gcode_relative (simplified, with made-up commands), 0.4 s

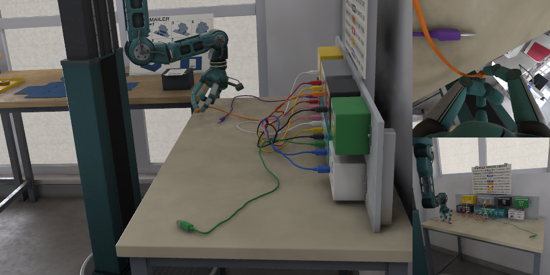R 240 52 52, -27 -60 -75, -31 -69 66, 21, tips 0 30 105, 11 6 149, -12 7 150. Base. Camera 868 -1564 554, -34 88 -33, 94 33 -7

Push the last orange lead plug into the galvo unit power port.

G91 G1 X13.8 Y14.0 Z26.1 A-4.0 B1.5 C22.6 S6.4
